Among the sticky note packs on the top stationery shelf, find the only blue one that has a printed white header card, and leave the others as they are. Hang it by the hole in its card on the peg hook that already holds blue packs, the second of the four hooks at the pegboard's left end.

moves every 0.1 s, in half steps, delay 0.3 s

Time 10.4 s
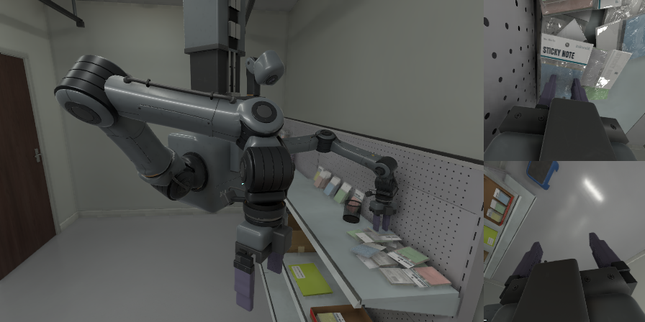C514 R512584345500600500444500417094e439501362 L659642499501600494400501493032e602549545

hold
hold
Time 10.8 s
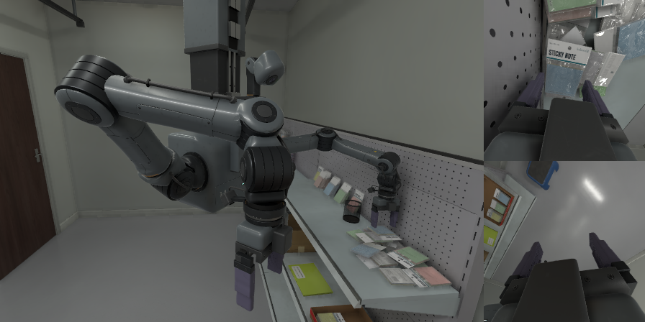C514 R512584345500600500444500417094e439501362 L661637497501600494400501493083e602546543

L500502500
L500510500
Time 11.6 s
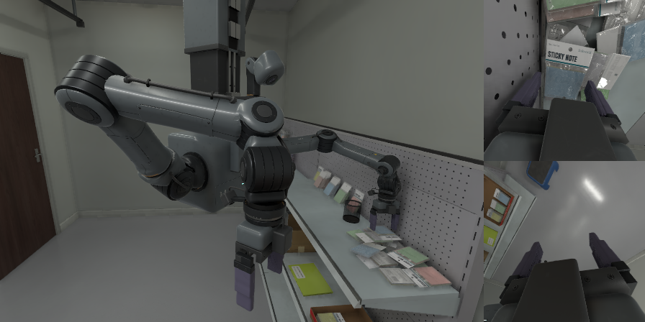C514 R512584345500600500444500417094e439501362 L661641497501600494400501494087e603548543

hold
L500500500
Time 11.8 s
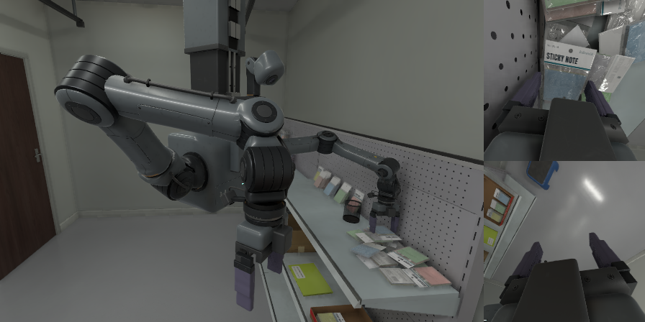C514 R512584345500600500444500417094e439501362 L661644497501600494400501494087e603550542

L500500500498500500497
hold
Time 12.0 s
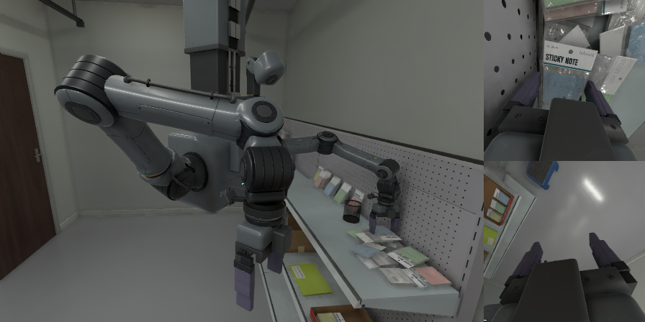C514 R512584345500600500444500417094e439501362 L661644497501600494400501494087e603550542

hold
L500500500500500500497
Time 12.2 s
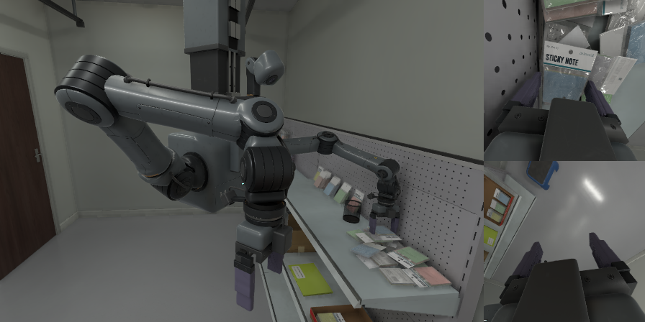C514 R512584345500600500444500417094e439501362 L661644497501600494400501494087e603550542

hold
L500500502500500500497
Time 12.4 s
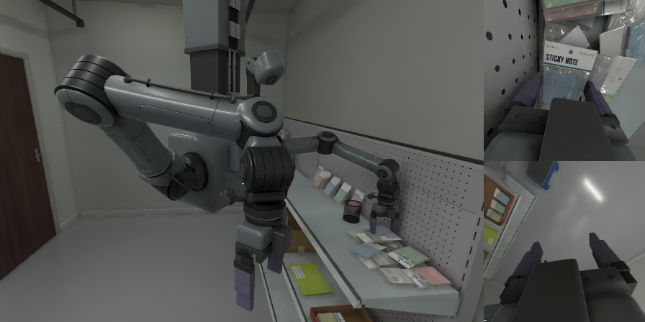C514 R512584345500600500444500417094e439501362 L661644497501600493400501494084e603550542

hold
L500500500500500500497
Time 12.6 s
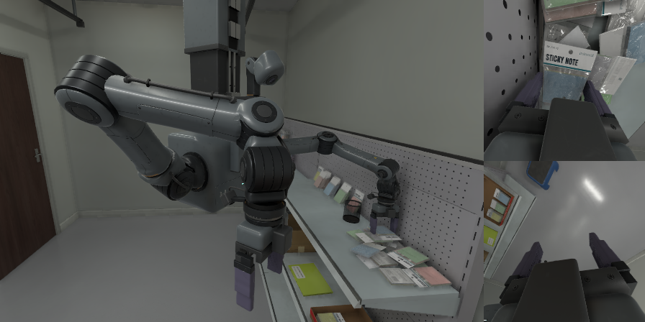C514 R512584345500600500444500417094e439501362 L661644497501600493400501494081e603550542

hold
hold
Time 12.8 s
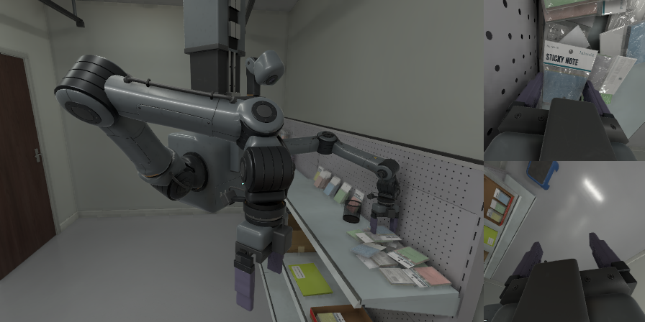C514 R512584345500600500444500417094e439501362 L661644497501600493400501494078e603550542

hold
hold
L496490500
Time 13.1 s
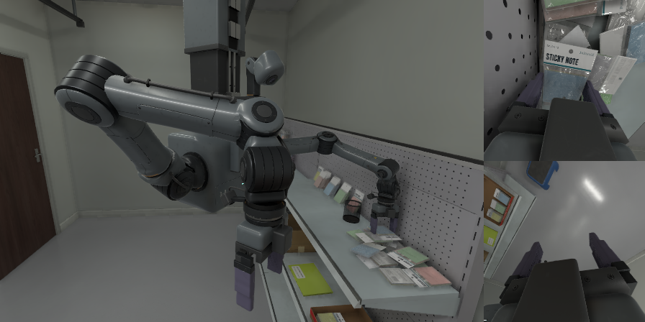C514 R512584345500600500444500417094e439501362 L661644497501600493400501494077e603550542

L490476501
L486460501500498500500
L484448503500494498500e488470527
